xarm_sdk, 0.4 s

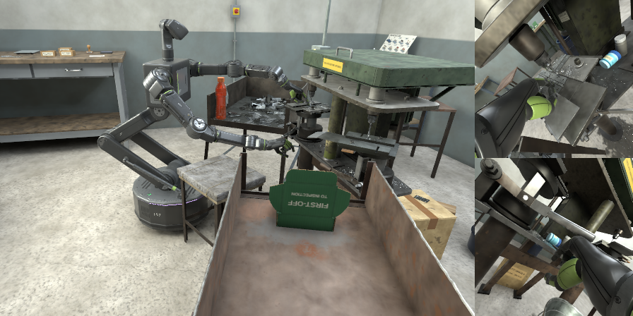R 745 -136 596, 72 14 -68, 67 12 74, 17, tips 15 24 124, 15 69 125, 6 44 74, -10 40 66, -21 39 60. L 758 84 801, 16 3 -99, -97 -18 -16, 0, tips 33 -78 95, 29 -110 121, 6 -40 64, -10 -38 59, -22 -37 55. Base. Camera 763 -1695 1253, -17 89 -41, 98 20 2
right.set_servo_cartesian([745.4, -135.9, 595.7, 132.5, -0.2, 100.5])
right.set_gripper_position(151)
right.move_thumb(15.1, 24.4, 124.2)
right.move_index(15.1, 69.4, 125.1)
right.move_middle(6.4, 43.6, 74.1)
right.move_ring(-9.5, 40.0, 65.7)
right.move_little(-21.0, 38.6, 59.5)
left.set_servo_cartesian([757.5, 83.6, 800.8, -170.9, 0.0, -79.7])
left.set_gripper_position(0)
left.move_thumb(32.7, -78.2, 94.6)
left.move_index(28.8, -110.1, 121.5)
left.move_middle(5.7, -40.2, 64.0)
left.move_ring(-9.9, -37.8, 58.6)
left.move_little(-22.2, -37.1, 54.6)
base.move(0.0, 0.0, 0.0)

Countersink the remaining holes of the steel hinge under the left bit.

right.set_servo_cartesian([748.0, -137.0, 605.9, 132.5, 0.1, 100.3])
right.set_gripper_position(153)
right.move_thumb(15.5, 24.6, 124.2)
right.move_index(15.0, 69.0, 125.0)
right.move_middle(6.4, 43.8, 73.8)
right.move_ring(-9.6, 39.9, 65.7)
right.move_little(-20.7, 38.6, 59.5)
left.set_servo_cartesian([763.8, 90.1, 800.5, -171.0, 0.1, -79.1])
left.move_thumb(32.6, -78.4, 94.4)
left.move_index(27.8, -108.1, 121.5)
left.move_middle(5.6, -40.2, 63.9)
left.move_ring(-9.7, -37.5, 58.3)
left.move_little(-21.8, -37.2, 55.0)
base.move(0.2, 0.0, 0.0)
